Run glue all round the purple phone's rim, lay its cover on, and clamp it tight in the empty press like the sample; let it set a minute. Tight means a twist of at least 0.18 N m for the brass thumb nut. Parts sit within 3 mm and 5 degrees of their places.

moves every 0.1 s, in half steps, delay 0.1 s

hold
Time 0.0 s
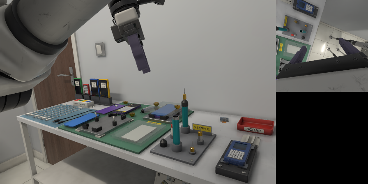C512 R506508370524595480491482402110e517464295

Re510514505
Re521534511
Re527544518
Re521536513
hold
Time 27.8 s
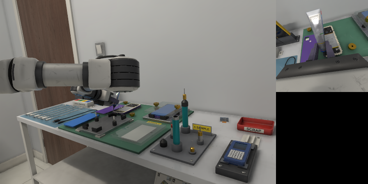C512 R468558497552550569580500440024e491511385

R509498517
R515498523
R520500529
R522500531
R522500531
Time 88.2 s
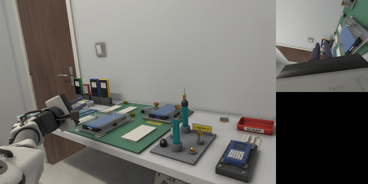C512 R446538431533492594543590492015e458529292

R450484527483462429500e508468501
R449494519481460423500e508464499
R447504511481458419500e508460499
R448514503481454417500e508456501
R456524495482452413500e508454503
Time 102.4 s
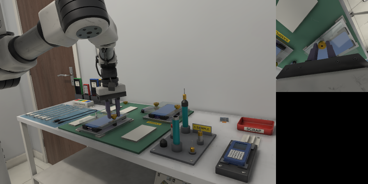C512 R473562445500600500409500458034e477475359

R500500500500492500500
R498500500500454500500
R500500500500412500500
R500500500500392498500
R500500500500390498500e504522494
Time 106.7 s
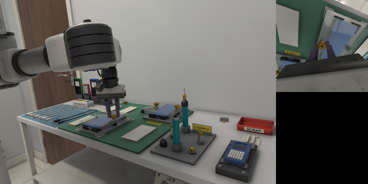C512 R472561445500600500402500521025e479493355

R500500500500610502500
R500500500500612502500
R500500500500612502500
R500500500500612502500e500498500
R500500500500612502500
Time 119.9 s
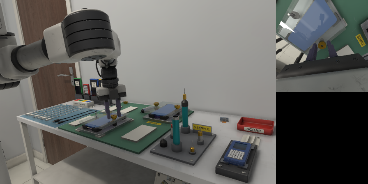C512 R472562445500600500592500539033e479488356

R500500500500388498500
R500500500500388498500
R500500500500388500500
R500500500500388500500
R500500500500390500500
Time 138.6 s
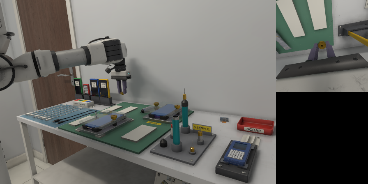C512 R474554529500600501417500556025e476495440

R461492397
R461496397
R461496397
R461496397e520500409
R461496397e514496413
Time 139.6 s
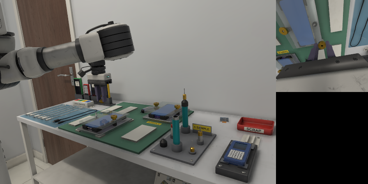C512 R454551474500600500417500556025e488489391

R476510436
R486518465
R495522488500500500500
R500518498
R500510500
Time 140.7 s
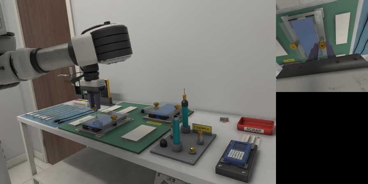C512 R450556462500600500417500556025e487491379

R502512500506500496500
R500512500
R500512502
R500512500
hold
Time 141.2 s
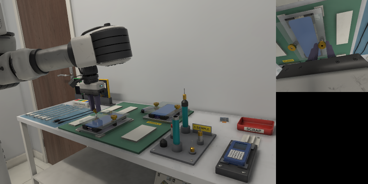C512 R450558462503600504417500556025e486492378

hold
R500508502500500500500
R502506504
R500506504
hold
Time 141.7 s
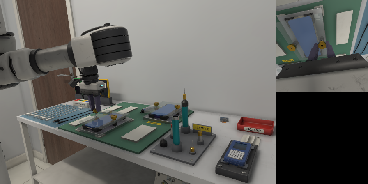C512 R451558463503600504417500556025e486492378

R496506502
R496506500
R496506498
hold
R498506496
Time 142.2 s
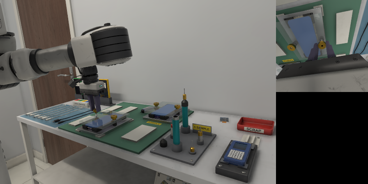C512 R450558463503600505417500556025e486492378

hold
R500506494
R502506496
R504504498
R506500500
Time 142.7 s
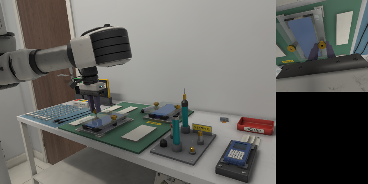C512 R450559462502600505417499555025e486493377

R506500502
hold
R504500504
hold
R502500502
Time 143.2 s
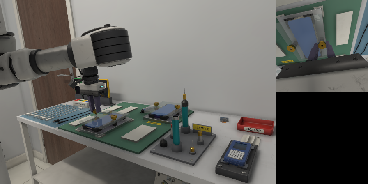C512 R450559462502600504417500555025e486493377

R502500500
R502502500
R502504500
hold
hold
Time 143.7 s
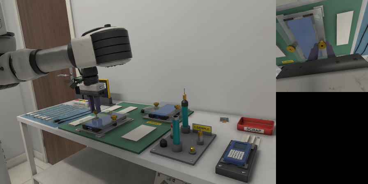C512 R450560462503600504417500556025e487493377

hold
R502506500
R502510500
R502508500
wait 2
R502504500500500500510
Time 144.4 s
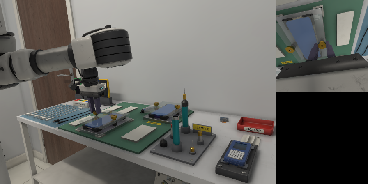C512 R450561462503600504417500556025e487493377

R502504500500500500508
hold
hold
R498500500498500500500
R498498500496500502500
R498498500494500504500
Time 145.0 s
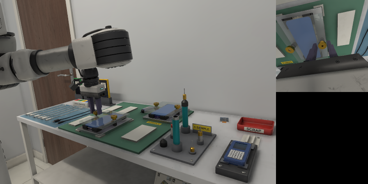C512 R450561462503600504417500556033e487493378

R498500500496500504500
R498500500496500504500
hold
hold
hold
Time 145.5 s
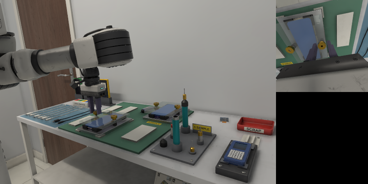C512 R450561462500600500417500556033e487493380

R500500500500500500467
hold
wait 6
R500502500
R500504500500506500500
R500506500500544500500
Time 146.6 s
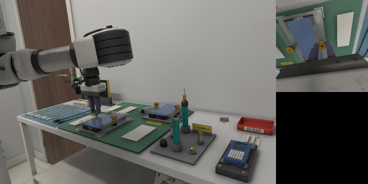C512 R450561462500600500417500556025e487493380

R500506500500586500500
R500506500500608502500
R500506500500612502500
R500506500500612502500e500502498
R500506500500612502500
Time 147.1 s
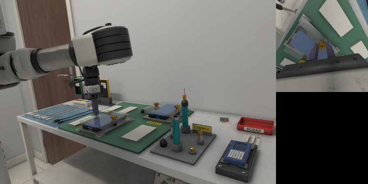C512 R450561462500600500474500597025e487492380

R500506500500612502500
R500506500498612502500
R500506500498612502500
R500506498500612502500
R500506498500612502500
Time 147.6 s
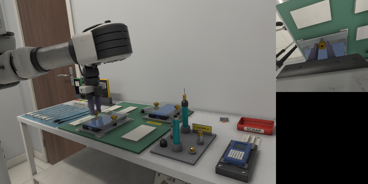C512 R450561462500600500561500579025e487490380

R500506498498612502500e500498502
R500506498498612502500
R500506498498612504500
R500506498498612504500
R498506498498612502500
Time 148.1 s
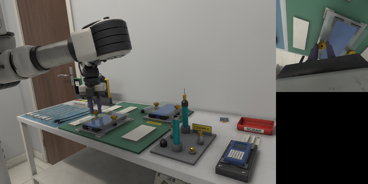C512 R450561463501600501599499490025e486488380

R498506498498612502500e500498500
R498506498500612502500
R498506498500612502500
R498506498498612502500
R498506500498612504500
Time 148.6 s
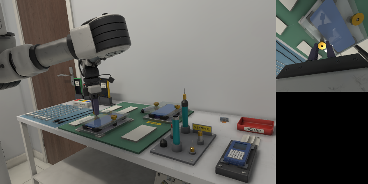C512 R450561462501600501534500406025e486485380

R498506500500612504500
R498506500500612502500e500496500
R498506500500604502500
R498506500500568502500
hold
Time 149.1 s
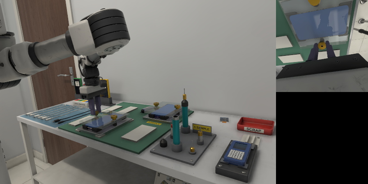C512 R450561462501600500439501420025e485482381

hold
hold
R498506500500502502510
R498506500500502502508
hold
hold
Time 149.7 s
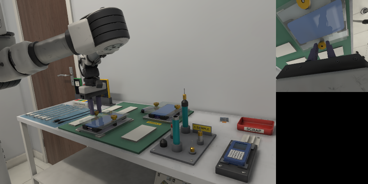C512 R450562462500600500430500428034e485482381

R500498500500474500500
R500498500500432500500
R500500500500400498500
R502500500500390498500
R500500500500388500500
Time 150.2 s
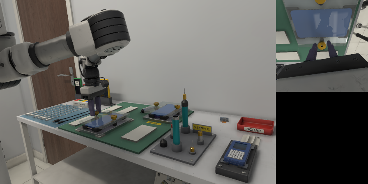C512 R450562462500600500467500406033e486483381

R500500500502388500500e502518496
R500500500502390498500
R502500500502390498500
R500500500500388498500
R500500500500388498500
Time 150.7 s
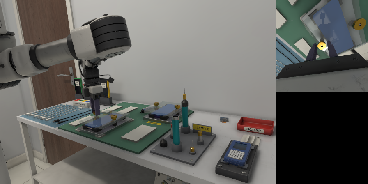C512 R450562462500600500563500423033e486486380

R500500500500388500500e502516498
R500500500500388500500
R500500500502390498500
R500498500502390498500
R500500500500388500500
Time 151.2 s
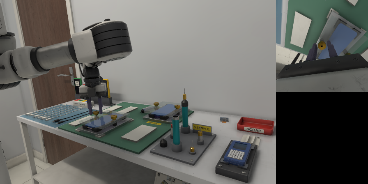C512 R450562462500600500599500514033e486489380

R500500500500388500500
R500500500500388498500
R500500500502388498500
R500500500500388500500e502514500
R500500500500390500500
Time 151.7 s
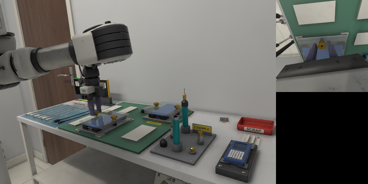C512 R450562462500600500538500592033e487491380

R500500500502390498500
R500500500502388498500
R500498500500388498500
R502500500500388498500
R502500500500388498500e500508502
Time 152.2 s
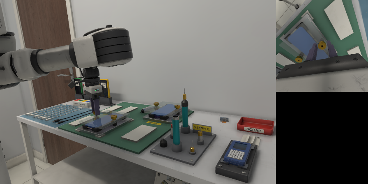C512 R450562462500600500441500581033e487493379

R500500500500390500500
R500500500500390500500
R500500500500388498500
R500500500500412498500
R500500500500456500500
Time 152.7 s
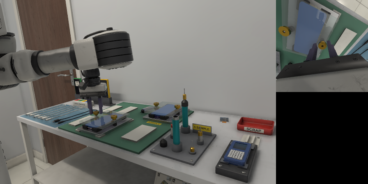C512 R450562462500600500400500491033e487494379

R500500500
hold
R500500500500502500467
hold
hold
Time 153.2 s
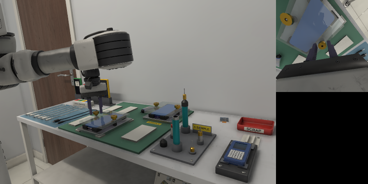C512 R450562462500600500404500473033e487495379

hold
hold
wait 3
R502500500500544500500
R502500500500590500500e500500498
R502500500500610500500
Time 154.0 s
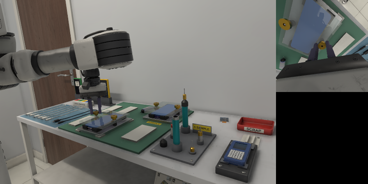C512 R450562462500600500400500494025e487494379

R502500500500614502500
R502500500500614502500
R502500500500612502500
R502500500500612502500
R502500500498614502500
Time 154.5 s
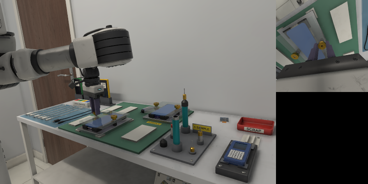C512 R450562462500600500442500582025e487493379

R502500500498614502500e500498502
R502500500500614500500
R502500500500612500500
R502500500498612500500
R502500498498614502500
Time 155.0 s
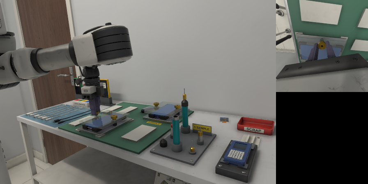C512 R450562462500600500540500591025e487492380

R502500498500614502500
R502500498498612502500
R502500498498612502500e500498500
R502500498498614502500
R502500498498614502500
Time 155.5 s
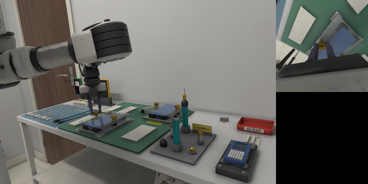C512 R450562462500600501597500523025e486489380

R500500498498614502500
R500500498498612502500
R500500498498612502500
R500500498498614502500
R500500498500614502500
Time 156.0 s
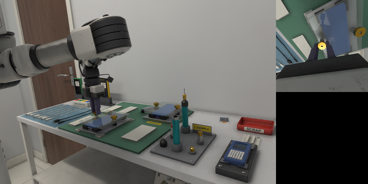C512 R450562462500600500562500421025e486486380

R500500498500612502500
R500500498498612502500e498492502
R500500500498612502500
R500500500500612502500
R500500500500604502500
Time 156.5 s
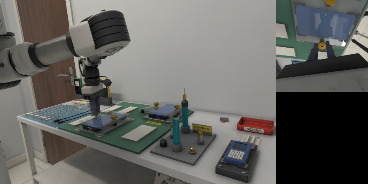C512 R450562462500600500464500407025e485483381

R500500500498566502500
hold
hold
R500500500500500500500
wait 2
R500500500500500500510
R500500500500500500508
hold
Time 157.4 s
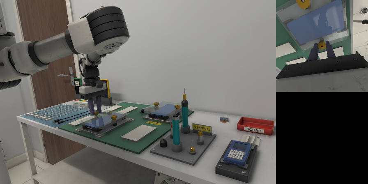C512 R450562462500600500431500428025e485481381

hold
hold
hold
R500500500500492500500
R500500500500454500500
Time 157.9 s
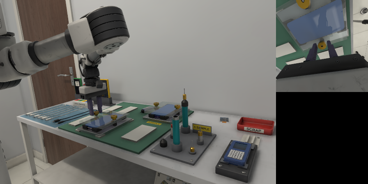C512 R450562462500600500431500428033e485481381

R500500500500414500500e504518496
R500500500500394498500
R500500500500390498500
R500500500502388500500
R500500500502388500500
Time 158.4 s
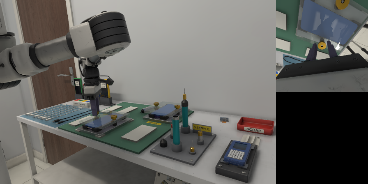C512 R450562462500600500507500400033e486484381

R500500500500388498500
R500500500500388498500
R500500500502388498500e502516496
R502500500502390498500
R500500500500390498500
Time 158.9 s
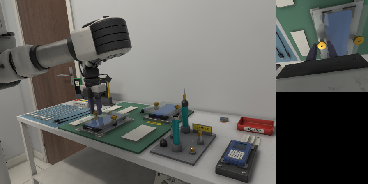C512 R450562462500600500589500455033e486487380

R500500500500388500500
R500500500500388500500
R500500500500388498500e502514500
R500500500502388498500
R500500500500388500500
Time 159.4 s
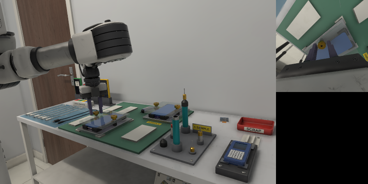C512 R450562462500600500585500553033e487490380

R500500500500390500500
R500500500500390498500
R500500500502388498500
R500500500502388500500
R500500500500388500500
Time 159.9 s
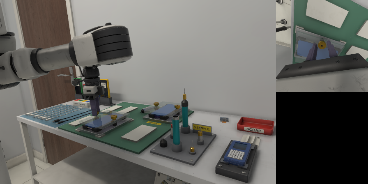C512 R450562462500600500498500600033e487492380

R500500500500388498500e502514500
R500500500500390498500
R500500500500390498500
R500500500500388500500
R500500500500388500500
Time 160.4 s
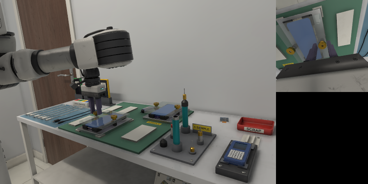C512 R450562462500600500419500559033e487494380

R500500500502388498500
R500500500502396498500
R500500500500434500500
hold
R500500500500496500500
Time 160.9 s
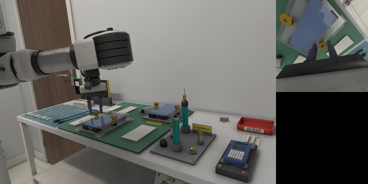C512 R450562462500600500403500474033e487495379

R500500500500500500467
hold
hold
hold
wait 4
R502500500500546500500
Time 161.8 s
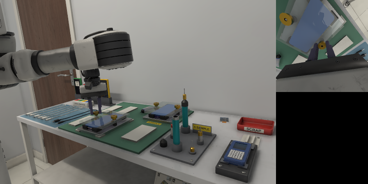C512 R450562462499600500404499472025e487495379

R502500500500592500500e500502498
R502500500500610500500
R502500500498612502500
R502500500498614502500
R502500500500614502500
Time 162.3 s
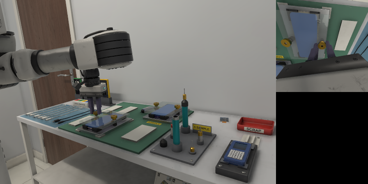C512 R450562462500600500410500543025e487494379

R502500500500614500500
R502500500500612500500
R502500500500612502500
R502500500500614502500
R502500500498614502500
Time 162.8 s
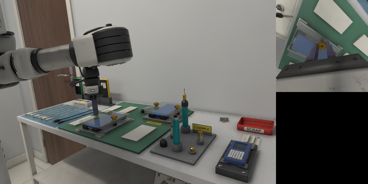C512 R450562462500600500490500600025e487492380

R502500500498612502500e500498500
R502500498498612500500
R502500498498614500500
R502500498498614502500
R502500498498614502500
